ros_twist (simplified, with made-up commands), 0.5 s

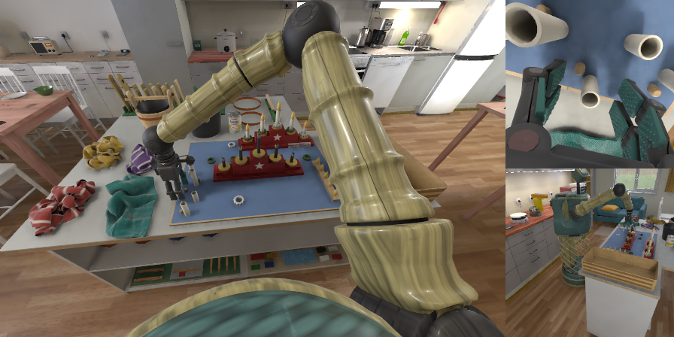R 665 83 48, 0 0 -100, -97 23 0, 66. Base. Head -20 43. Camera 128 -29 592, 69 -25 -68, -34 -94 0

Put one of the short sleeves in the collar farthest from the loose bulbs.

twist: {linear: {x: 0.000, y: 0.000, z: -0.001}, angular: {x: 0.00, y: 0.00, z: 0.00}}
gripper: {position: 0.015}
cmd_vel: {linear: {x: 0.000, y: 0.000}, angular: {z: 0.000}}
head: {pan: 0.00, tilt: 0.00}
